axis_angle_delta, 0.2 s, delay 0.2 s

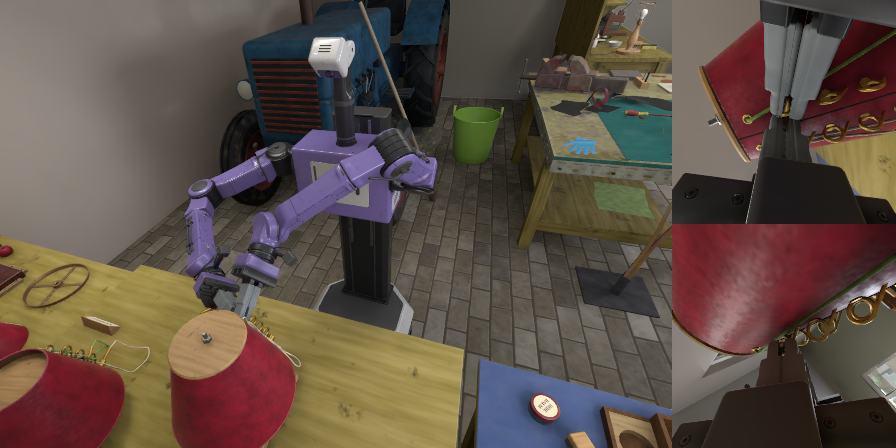R 656 -56 197, 51 86 10, -54 40 -74, 5. L 663 -19 211, 89 9 -44, -43 42 -80, 5. Base. Camera 990 383 787, -72 -34 -61, -37 92 -8

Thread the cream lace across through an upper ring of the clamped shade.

right position: 0.0 0.0 0.0; rotation: 0.74 -0.66 0.11 0.1; gripper: 0.0
left position: 0.0 0.0 0.0; rotation: 0.91 0.37 0.19 0.1; gripper: 2.0
base: 0.0 0.0 0.0
